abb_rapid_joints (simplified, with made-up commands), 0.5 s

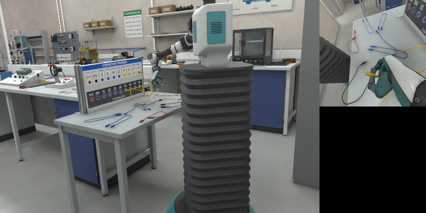R joints -14 72 68 115 -86 -35, 212 -530 911, -57 46 -68, 82 43 -39, 1, tips 17 35 106, 19 56 108, 7 45 63, -10 43 55, -22 42 50. Torso joints 432. Base. Camera 373 1421 1256, -7 -97 -25, -99 8 -6
MoveAbsJ [-13.6,72.3,68.4,114.9,-85.8,-35.4], v10, fine, tool0;
g_MoveTo 0.8;
Set_thumb [17.3,34.9,106.0];
Set_index [18.5,56.3,108.0];
Set_middle [6.8,45.1,62.7];
Set_ring [-10.5,43.0,55.5];
Set_little [-21.9,41.7,50.5];
Set_torso [431.8];
Set_base [0.0,0.0,0.0];

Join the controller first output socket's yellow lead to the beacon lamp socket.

MoveAbsJ [-17.8,75.4,65.1,121.0,-77.9,-19.3], v50, fine, tool0;
g_MoveTo 0.2;
Set_thumb [17.8,40.5,103.5];
Set_index [19.9,50.3,104.5];
Set_middle [6.8,44.3,63.2];
Set_ring [-10.7,43.2,55.1];
Set_little [-21.5,41.7,50.6];
